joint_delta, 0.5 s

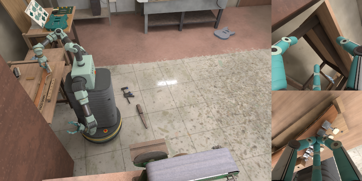R joints 122 46 -121 103 -99 94 -5, 482 -269 924, 2 0 -100, -90 -44 -1, 3, tips 0 -10 147, 7 4 148, -8 5 148. L joints -14 34 -59 62 -72 -139 26, 224 321 629, 82 -1 57, -57 -6 82, 104, tips 0 60 146, 52 -30 147, -52 -30 147. Torso joints 244. Base. Camera -398 1419 2339, -4 -66 -75, -100 9 -3

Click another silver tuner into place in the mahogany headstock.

R515492512517513518515504t500500500i509503500m499500498 L498501500503500499499501t500500500i500500500m500500500 B500500500
